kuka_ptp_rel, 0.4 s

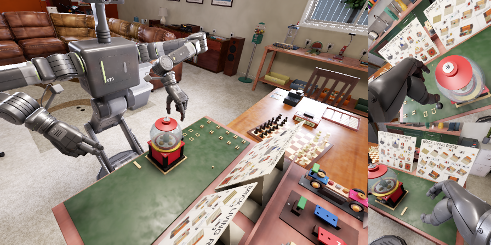R joints 124 89 -120 119 -77 44 -149, 413 -292 241, -4 54 -84, 100 9 0, 49, tips 15 15 125, 24 79 126, 6 79 126, -10 40 66, -22 39 59. L joints 111 29 -103 115 65 -78 95, 463 55 238, 1 -4 -100, -100 -7 -1, 43, tips 15 -6 125, 15 -86 126, 6 -43 74, -10 -40 66, -22 -39 60. Torso joints 307. Base. Camera 918 -409 680, -53 61 -59, 72 69 7

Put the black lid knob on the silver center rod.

R: PTP_REL {A1 0.42, A2 0.16, A3 0.36, A4 -0.01, A5 0.29, A6 0.61, A7 -0.01}
R: GRIP(49.4)
L: PTP_REL {A1 -3.88, A2 5.57, A3 -7.15, A4 6.34, A5 -9.08, A6 0.60, A7 6.96}
L: GRIP(36.2)
L: SET_thumb({thumb_x 0.0, thumb_y -0.5, thumb_z -0.1})
L: SET_index({index_x 0.0, index_y 0.9, index_z -0.1})
L: SET_middle({middle_x 0.0, middle_y 0.0, middle_z 1.5})
L: SET_ring({ring_x 0.0, ring_y 0.0, ring_z 1.1})
L: SET_little({little_x 0.6, little_y 0.1, little_z 0.5})
SET_torso({t1 -3.3})
